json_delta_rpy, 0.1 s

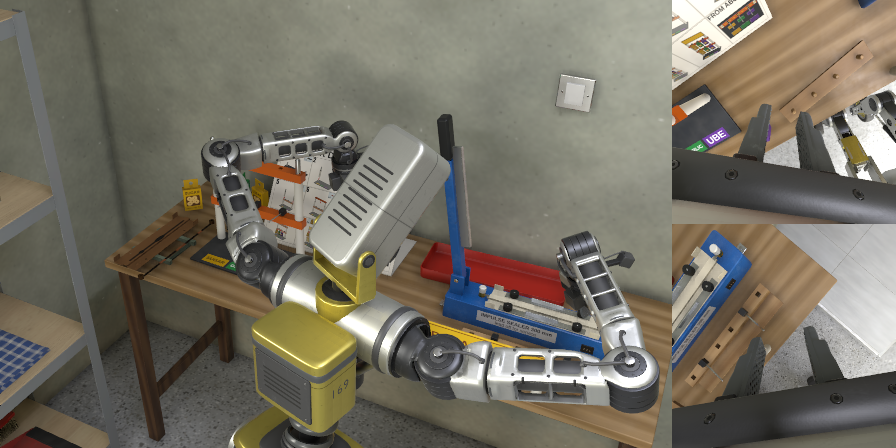R 446 -324 276, 35 -15 -93, -39 -92 0, 41. L 445 316 274, 11 -6 -99, -51 -86 0, 27. Base. Camera -818 -736 1294, 63 55 -54, 66 -75 0

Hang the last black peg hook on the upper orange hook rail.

{"right": {"position": {"x": 0.3, "y": 0.6, "z": 0.2}}, "left": {"position": {"x": -0.2, "y": 0.8, "z": -0.3}}, "base": {"forward": 0.9, "left": 0.3, "turn_left": -0.2}}
